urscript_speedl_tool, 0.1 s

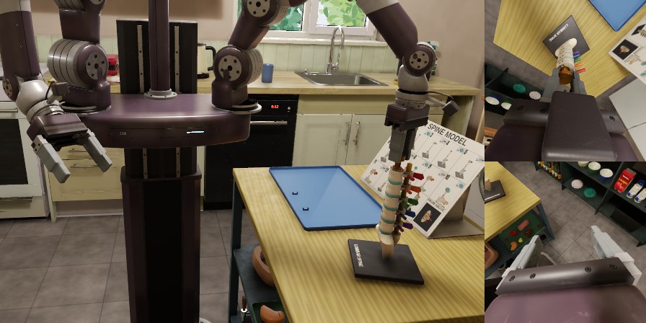R -294 324 756, 65 62 -44, -47 -13 -87, 94. L 384 327 920, 0 100 1, 81 0 59, 26. Base. Camera 627, 2 36 93, 100 -4 0

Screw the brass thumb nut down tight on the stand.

speedl(in_tool([0.000, 0.000, 0.000, 0.00, 0.00, 0.00]), a=5) # right
rq_move(0) # right
speedl(in_tool([0.000, 0.000, 0.000, -0.01, 0.00, 2.07]), a=5) # left
rq_move(199) # left
set_base([0.000, 0.000, 0.00])
